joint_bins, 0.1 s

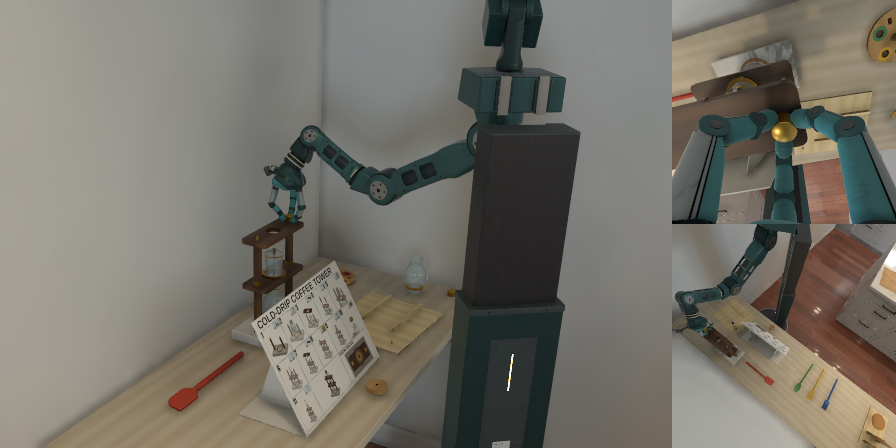R joints -47 52 67 30 -91 137, 438 462 330, 0 0 -100, 14 -99 0, 18, tips 0 -16 150, 14 8 150, -17 10 151. Torso joints 756. Base. Camera -1635 703 1094, 92 -17 -35, -17 -98 3

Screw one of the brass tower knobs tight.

125 125 135 109 134 156 5 128 124 130 133 131 132 123 131 133 128 128 128 128
